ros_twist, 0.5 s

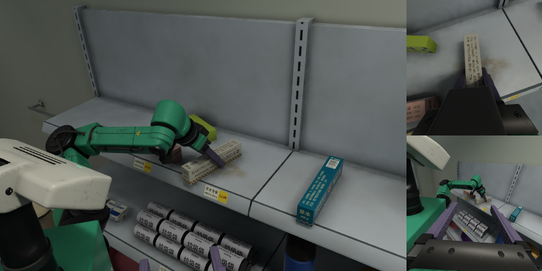R 265 -74 1450, 3 100 -7, 100 -2 3, 80. L 399 408 1273, 50 30 -81, 51 -86 0, 33. Camera 270 -378 1810, 11 86 -50, 98 -17 -7

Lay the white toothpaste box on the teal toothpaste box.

right_twist: {linear: {x: -0.001, y: 0.000, z: 0.000}, angular: {x: 0.00, y: 0.00, z: 0.00}}
right_gripper: {position: 0.080}
left_twist: {linear: {x: 0.016, y: -0.014, z: 0.051}, angular: {x: 0.01, y: -0.01, z: 0.02}}
left_gripper: {position: 0.023}
